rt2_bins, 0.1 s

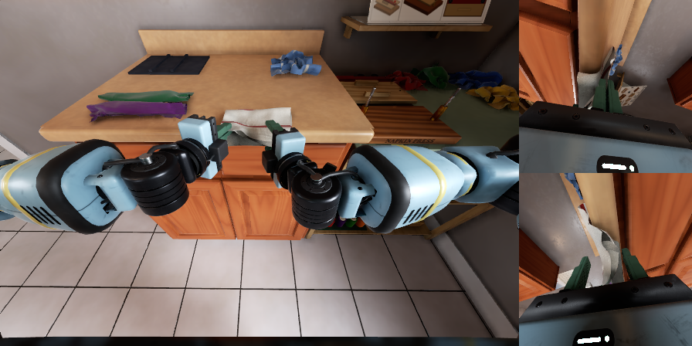R 579 -26 898, 95 27 -17, -17 0 -99, 58. L 582 79 920, 93 -32 -20, 20 -1 98, 2. Base. Head 0 49. Camera 236 0 1157, 66 0 -75, 0 -100 0

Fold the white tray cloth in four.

0 129 128 128 127 128 128 121 128 128 128 128 128 128 254 128 128 128 128 128
